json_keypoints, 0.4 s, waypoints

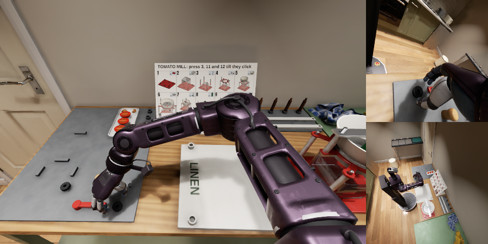R 381 117 51, 0 0 -100, -50 87 0, 40, tips 12 13 104, 20 65 105, 5 66 106, -8 33 56, -18 33 50. Base. Head -14 41. Camera 133 -21 528, 73 -18 -66, -24 -97 0
{"arm": {"points": [380.8, 116.4, 170.5, 395.6, 90.5, 50.5, 365.8, 142.5, 50.6], "thumb": [12.1, 13.1, 104.3], "index": [19.6, 65.4, 105.4], "middle": [4.9, 65.8, 105.6], "ring": [-8.3, 33.5, 55.6], "little": [-17.7, 32.8, 50.0]}, "base": [0.0, 0.0, 0.000], "head": [-0.244, 0.715]}

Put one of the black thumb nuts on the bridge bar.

{"arm": {"points": [380.2, 116.9, 143.8, 395.0, 90.9, 23.8, 365.2, 143.0, 23.8], "thumb": [12.2, 13.0, 104.3], "index": [19.6, 65.6, 105.4], "ring": [-8.3, 34.4, 54.8], "little": [-17.5, 32.7, 50.1]}, "base": [0.2, -0.1, 0.000]}
